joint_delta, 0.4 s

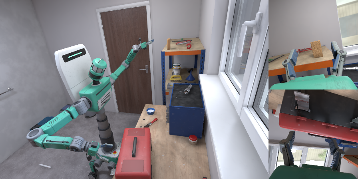R joints 103 116 75 122 -84 -25 -14, 425 -580 191, 90 20 -40, -21 98 0, 98. L joints 134 74 93 101 -131 -38 -134, 529 501 713, 94 -1 34, 0 -100 -2, 95. Torso joints 344. Base. Camera 857 -1152 950, -31 85 -43, 95 29 -11

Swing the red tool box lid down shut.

R509491536467536437477500 L500500500500501500499500 B500500500
